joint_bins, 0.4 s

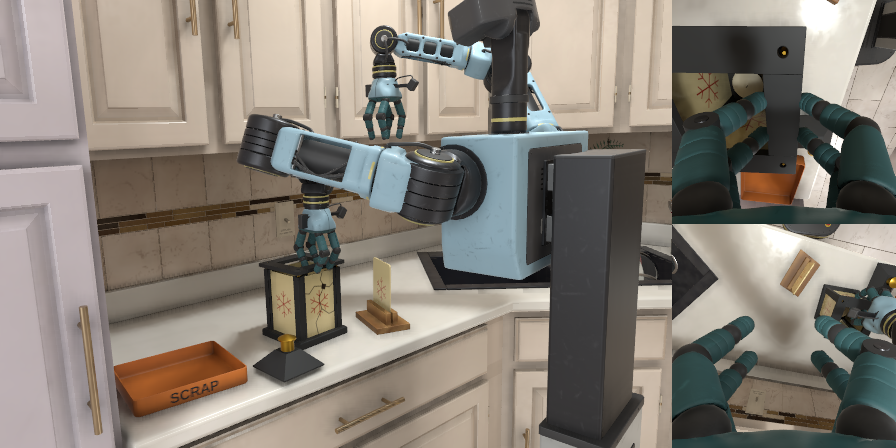R joints 150 26 -124 77 -40 103 124, 451 -165 476, 0 0 -100, -10 100 0, 51, tips 19 -33 131, 19 34 131, -19 34 131, -19 -34 131. L joints 107 25 -110 94 -76 77 -119, 480 67 184, 2 0 -100, -100 8 -2, 23, tips 18 19 130, 19 -21 131, -19 -21 131, -19 19 130. Torso joints 821. Base. Camera -369 916 483, 67 -72 -17, -74 -67 -4

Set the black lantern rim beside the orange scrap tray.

106 119 140 146 118 100 97 42 128 137 128 128 120 128 128 120 128 128 136 128 139 139 136 128 137 143 119 19 128 128 128 128 128 128 128 128 128 128 128 128 128 128 128 128
